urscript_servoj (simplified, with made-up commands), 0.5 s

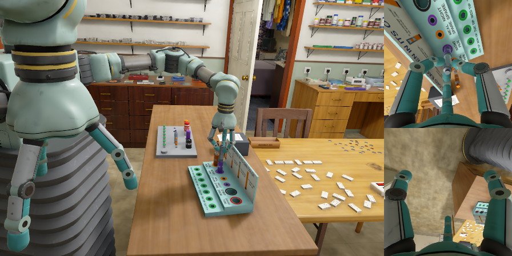R joints -19 125 32 113 -88 103 95, 379 -359 381, 0 0 -100, 0 100 0, 142, tips 0 -82 147, 71 41 147, -71 41 147. L joints 98 44 -111 83 -109 90 -145, 559 314 143, 0 0 -100, -91 -42 0, 18, tips 0 17 145, 18 -6 147, -12 -10 145. Torso joints 474. Base. Camera 579 -617 592, -14 92 -37, 98 17 4
right: servoj([-0.3229, 2.1865, 0.5600, 1.9640, -1.5359, 1.7968, 1.6523])
right: rq_move(0)
right: set_thumb([0.000, -0.082, 0.147])
right: set_index([0.071, 0.041, 0.147])
right: set_middle([-0.071, 0.041, 0.147])
left: servoj([1.7046, 0.7712, -1.9304, 1.4430, -1.9034, 1.5742, -2.5346])
left: rq_move(223)
left: set_thumb([0.000, 0.017, 0.145])
left: set_index([0.018, -0.006, 0.147])
left: set_middle([-0.012, -0.010, 0.145])
set_torso([0.474])
set_base([0.000, 0.000, 0.0000])

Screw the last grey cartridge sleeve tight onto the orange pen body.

right: servoj([-0.3218, 2.1857, 0.5597, 1.9653, -1.5362, 1.7970, 1.6530])
left: servoj([1.7790, 0.7818, -1.9348, 1.4582, -1.8914, 1.6450, -2.5525])
left: rq_move(203)
left: set_thumb([0.000, 0.022, 0.146])
left: set_index([0.020, -0.010, 0.147])
left: set_middle([-0.020, -0.012, 0.146])
set_base([0.000, 0.000, -0.0001])
